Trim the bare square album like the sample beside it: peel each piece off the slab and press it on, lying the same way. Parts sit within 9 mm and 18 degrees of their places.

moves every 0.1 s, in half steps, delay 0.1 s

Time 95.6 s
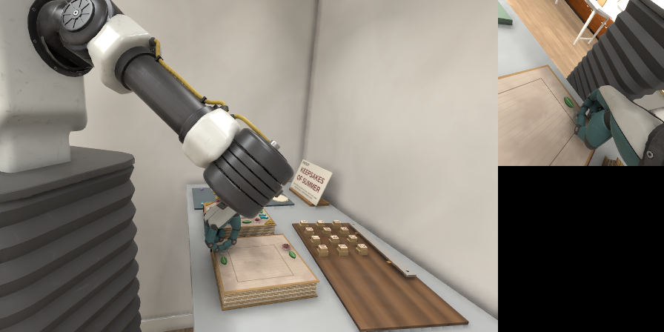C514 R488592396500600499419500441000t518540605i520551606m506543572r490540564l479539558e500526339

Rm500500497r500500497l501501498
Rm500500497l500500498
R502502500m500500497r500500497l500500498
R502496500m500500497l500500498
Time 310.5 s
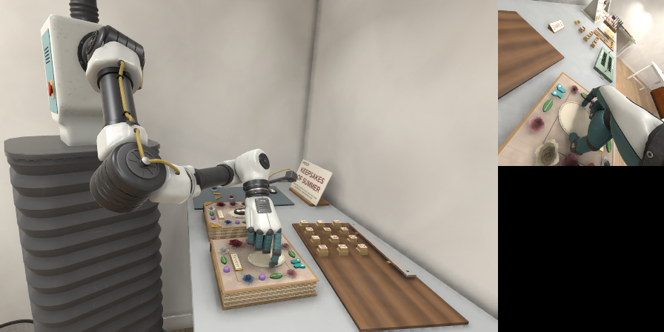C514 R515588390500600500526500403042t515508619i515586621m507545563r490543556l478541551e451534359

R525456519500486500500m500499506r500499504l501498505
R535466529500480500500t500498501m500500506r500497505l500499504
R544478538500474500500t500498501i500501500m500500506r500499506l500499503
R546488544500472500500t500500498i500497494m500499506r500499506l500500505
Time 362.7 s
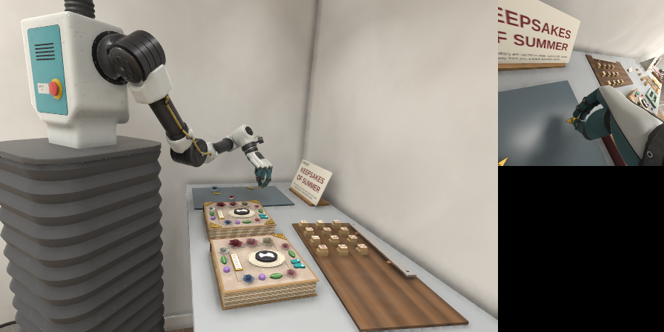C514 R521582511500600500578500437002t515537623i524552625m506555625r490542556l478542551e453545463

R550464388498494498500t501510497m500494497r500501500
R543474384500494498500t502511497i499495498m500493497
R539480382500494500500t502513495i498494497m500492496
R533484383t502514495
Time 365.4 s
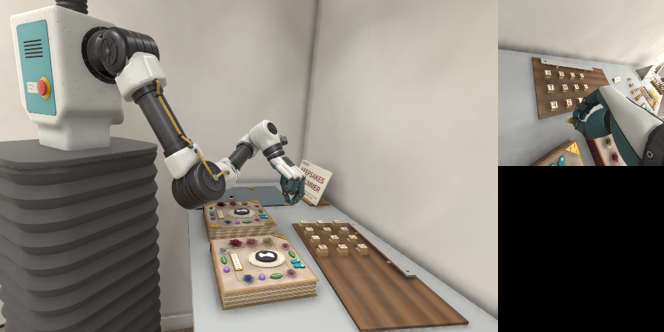C514 R537574442500600499581500441002t515537624i524552625m507555625r490543556l478542551e472550392

R496496502 B457479477
B460481478
B466483481
B473487484
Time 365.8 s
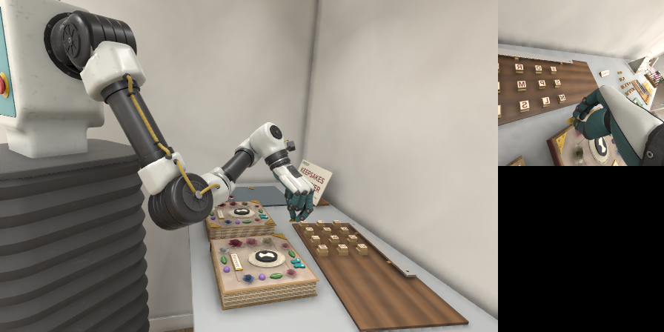C514 R535574408500600500576500435002t515537624i524552625m507555625r490543556l478542551e467551364

B482491489
B491495495
hold
hold
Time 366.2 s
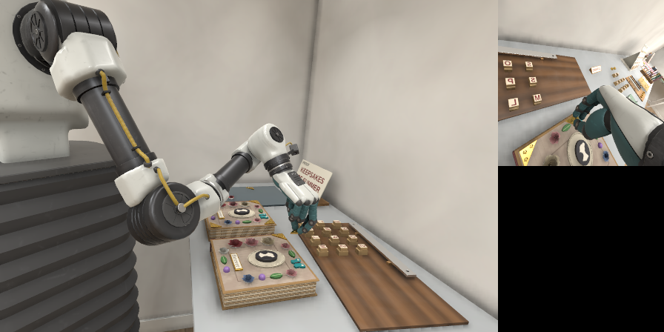C514 R534574397500600500575500434002t515537624i524552625m507555625r490543556l478542551e465551357

hold
hold
hold
hold
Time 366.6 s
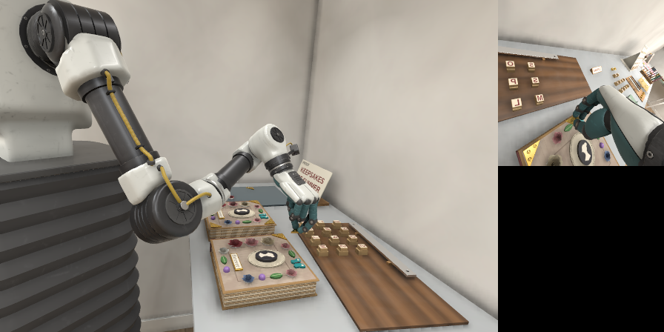C514 R535574399500600499575500434002t515537624i524552625m507555625r490543556l478542551e466550357

hold
hold
hold
R502500488
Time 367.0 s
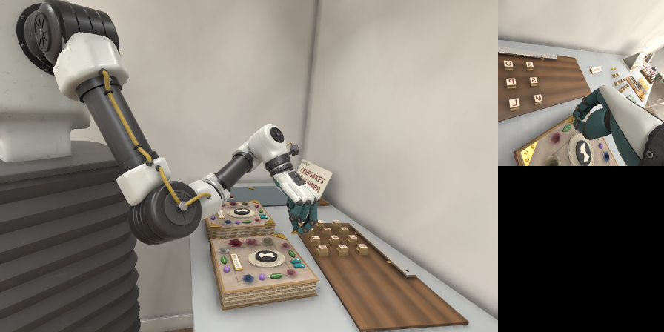C514 R535574398500600500575500434002t515537624i524552625m507555625r490543556l478542551e466550357

R505506470500498500500
R510514442500496500500
R511520426
R513520419500496500500
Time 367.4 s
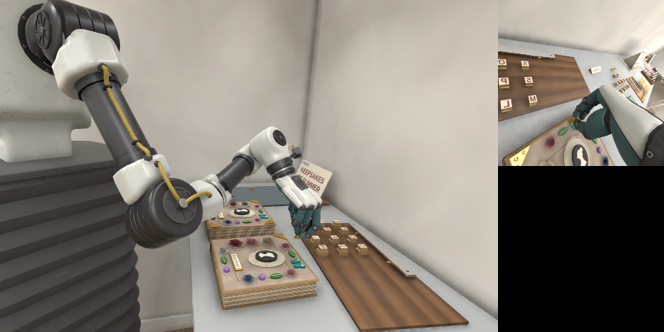C514 R536576392500600499576500435002t515537624i524552625m507555625r490543556l478542551e468546347

R511518429500496500500
R506514452t501511496i498495498m499494497
R503512474500498500500t501510497
R500510492t501509497i498496498m499495497
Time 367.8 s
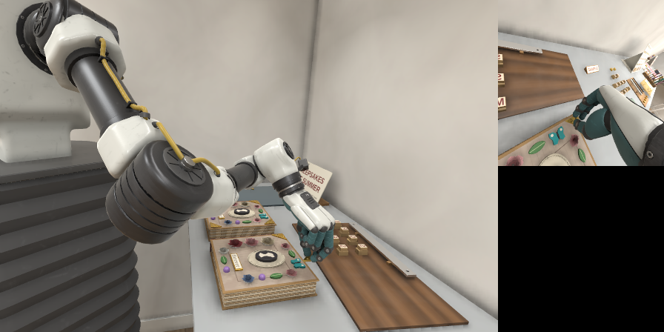C514 R538580377500600499577500436002t515537623i524552625m507555625r490543556l478542551e475528326

R500510500
R498508502
R500504502
hold
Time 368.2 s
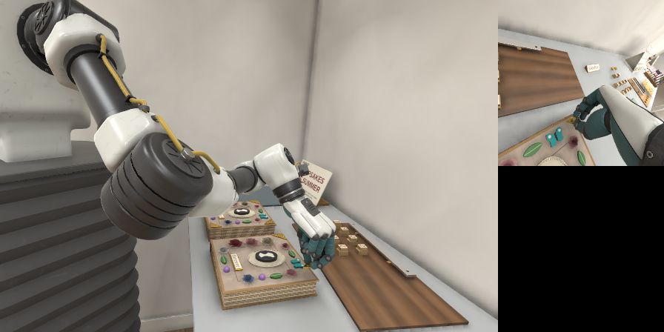C514 R539583376500600500578500437002t514537624i523552625m506555625r490543556l478542551e474527325

hold
R498498502
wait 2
R500506502
R500516502
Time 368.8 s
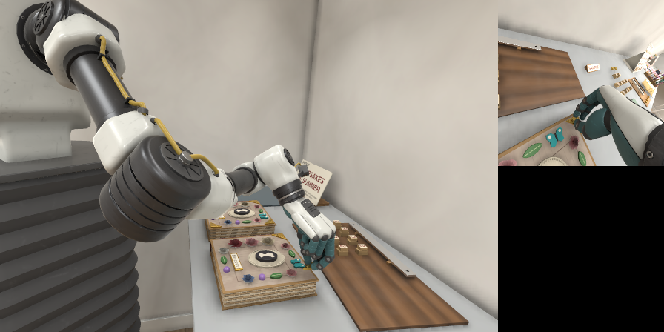C514 R539583376500600500578500437002t514537624i523552625m506555625r490543556l478542551e474528325

R498522502502502500500
R498522504
R498520502
R498516502
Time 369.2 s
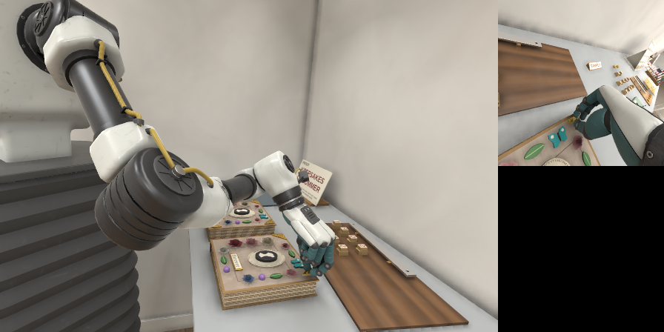C514 R539587376500600500577500436002t514537624i523552625m506555625r490543556l478542551e471533327

R498510502
R498510502t502510497i499495498
R500512502t502511496i499494498m500494498
Rt503513495i499493497m500493497
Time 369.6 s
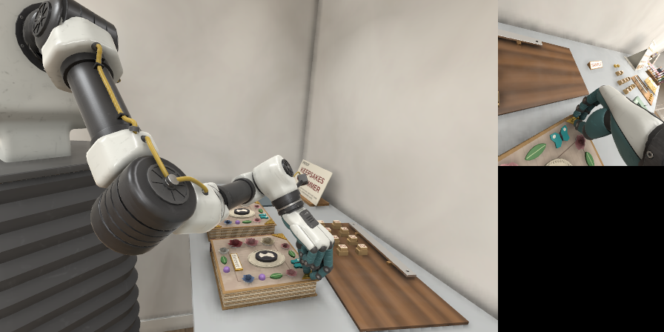C514 R539589376501600500577500436002t514537623i523552625m506555625r490543556l478542551e469535328

Rt503514495
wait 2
R498506502t503512496i498496498m500494497l500500501
R498502502t502506499i500501500m500499499r500500503l501498502
R498498502t501498501i501507501m500504500r500496506l501497507
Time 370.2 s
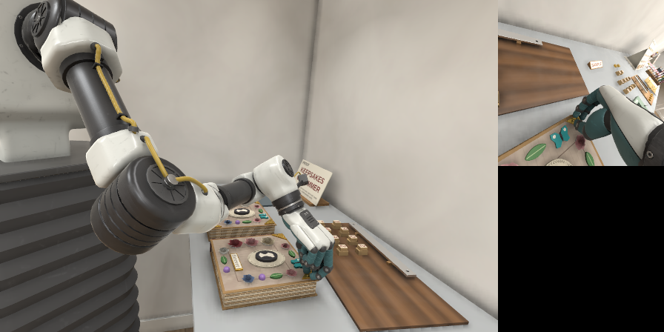C514 R539589376500600500577500436002t514537623i524551624m506555625r490543556l478542551e469535329

R498490502t501494501i501511501m501508500r501496507l501498507
R500474506498498500500t501487501i500514501m501513501r500498506l500499506
R502456512498496500500i499511500m500509500r500500504
R507452528500490500500t500494500m500505500r500500502
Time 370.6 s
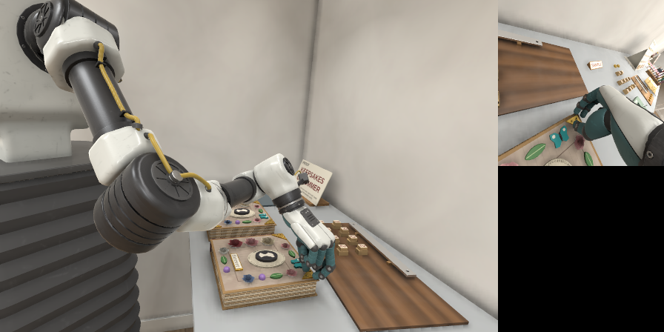C514 R539586377500600500577500437020t515529624i524564625m507565625r490540564l478539559e472531327

R512458546500484498500t500499500i500502500r500500502
R518470561500478500500
R523482573500474500500
R525488583500470500500
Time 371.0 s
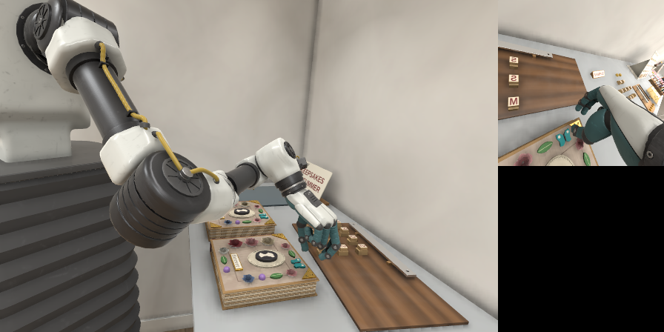C514 R542579386500600500585500447027t515526624i524567625m506568625r490540566l478539559e472538336

R528492589500466500500
R530492593500464498500
R532492601500462498500
R534490609500460498500
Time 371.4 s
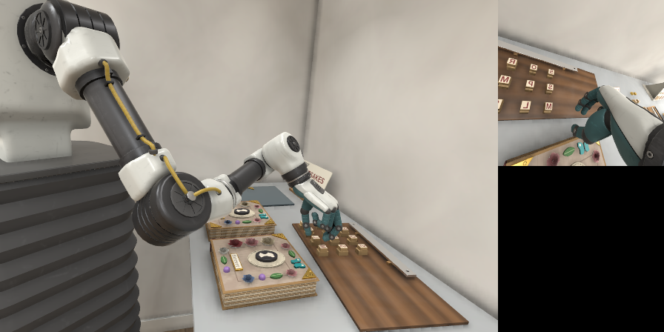C514 R547578401499600500594501465027t515526624i524567625m506568625r490540566l478539559e471546351

R536488613500458500500
R539488617500456498500
R539488621500454498500
R539490623500454498500
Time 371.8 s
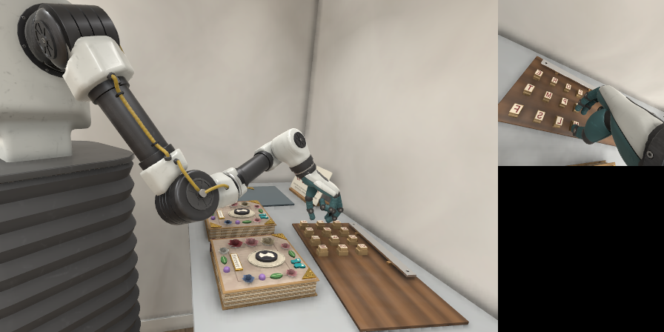C514 R555576424499600499600501493027t515526624i524567625m506568625r490540566l478539559e472548374

R534490613502456500500
R525490585502466500500
R516492553502478498500
R507496522
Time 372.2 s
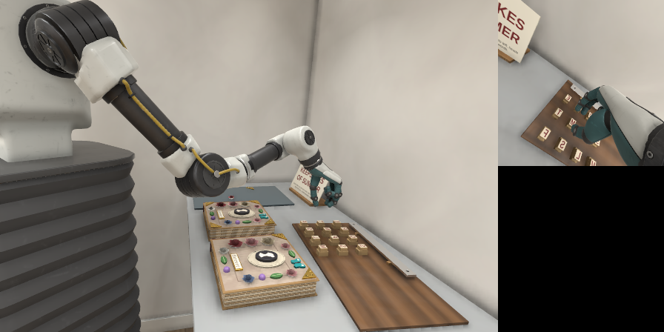C514 R562575446499600499597501523027t515526624i524567625m506568625r490540566l478539559e476542393

hold
R498496498500500500500
hold
hold
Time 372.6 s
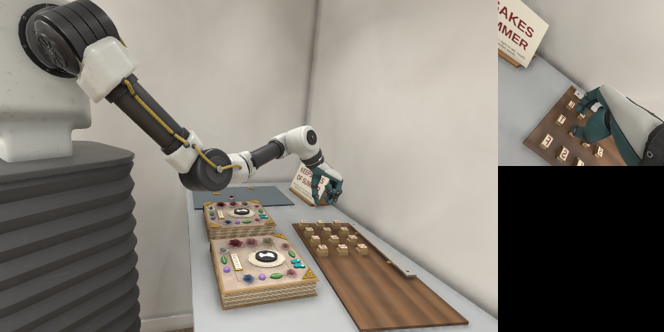C514 R564574449500600500596500527027t515526624i524567625m506568625r490540566l478539559e476541396

B500500503
B501499512
B503499526
B505499540
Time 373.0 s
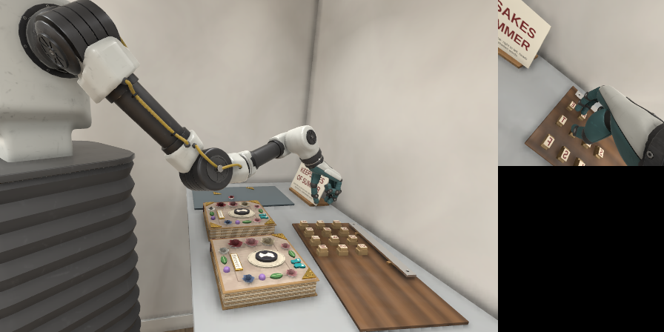C514 R563574452500600500596500528027t515526624i524567625m506568625r490540566l478539559e476541397

B507498552
B508498562
B508498570
B508498575
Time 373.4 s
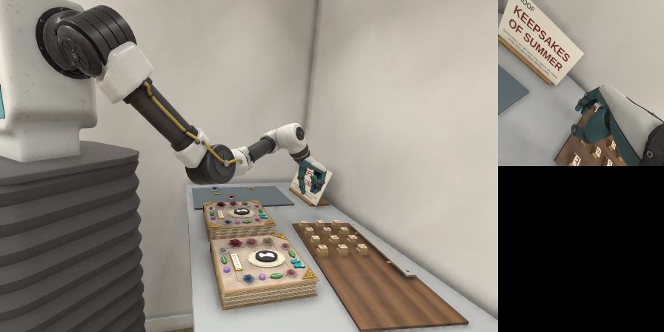C514 R554575482500600500590500544027t515526624i524567625m506568625r490540566l478539559e477541417

B509497578
B510497578
B509497577
B508498571
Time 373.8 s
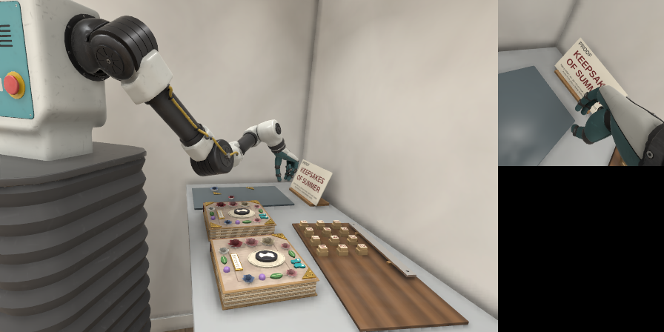C514 R537574515500600500580500560027t515526624i524567625m506568625r490540566l478539559e475541433

B507498563
B507498553
B505498542
B503499529
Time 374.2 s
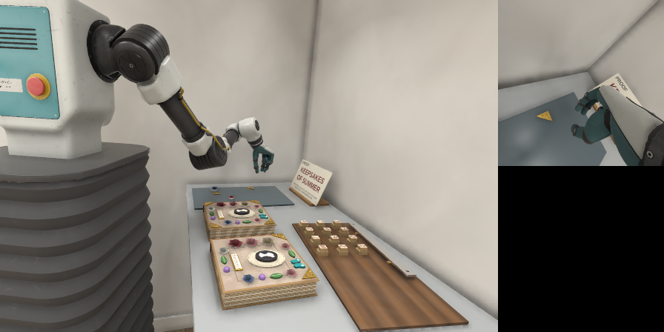C514 R512574545500600499566500575027t515526624i524567625m506568625r490540566l478539559e468541454

B501500514
hold
hold
hold
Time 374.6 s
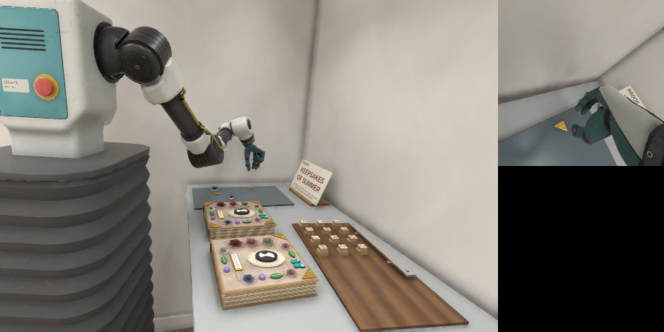C514 R507575550500600499563500578027t515526624i524567625m506568625r490540566l478539559e467541456

hold
hold
hold
hold
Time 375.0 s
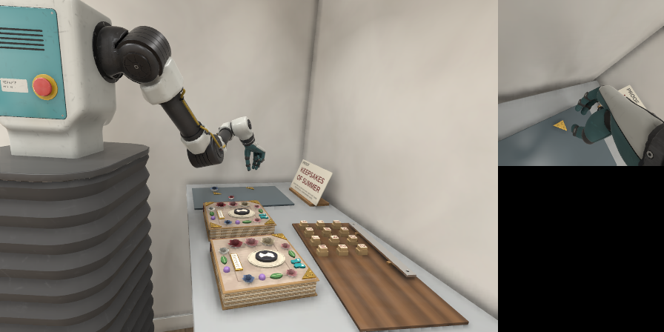C514 R507575550500600500563500577027t515526624i524567625m506568625r490540566l478539559e467541456

hold
R498512496
R498532496
R498558494
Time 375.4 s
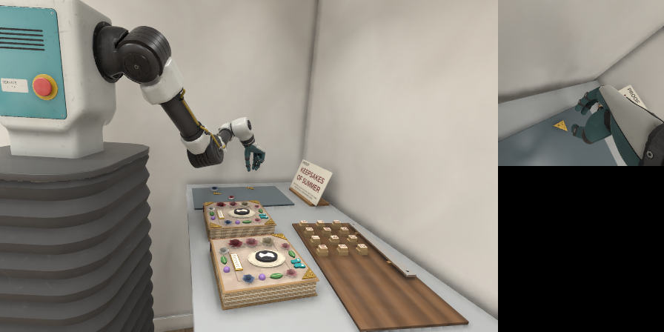C514 R507578550500600499563500578027t515526624i524567625m506568625r490540566l478539559e466541455

R498568494
R498558496502502500500
R498534498
R498512498
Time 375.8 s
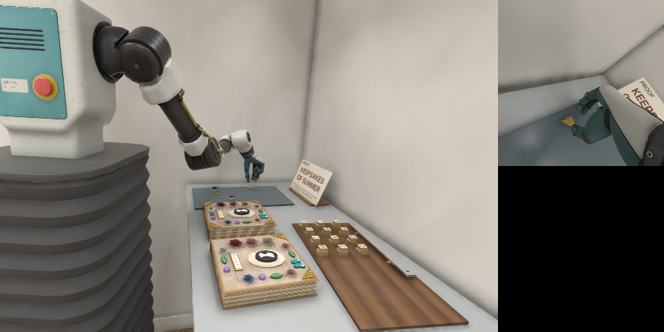C514 R507589549500600500564500577027t515526624i524567625m506568625r490540566l478539559e465542454

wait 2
R498496498
hold
R498502498
R500512500
